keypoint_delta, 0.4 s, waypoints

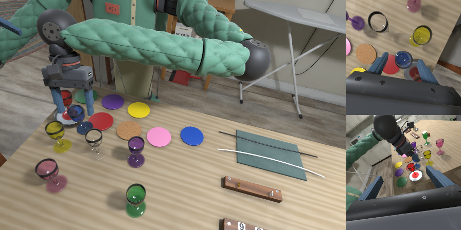R -427 313 508, 93 29 -24, -31 23 -92, 110. L -217 426 397, 8 95 -31, -99 11 7, 74. Camera 519, 10 71 69, 99 -14 0

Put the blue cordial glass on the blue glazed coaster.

R500500500500500501500499501 L502524492539496498460505503
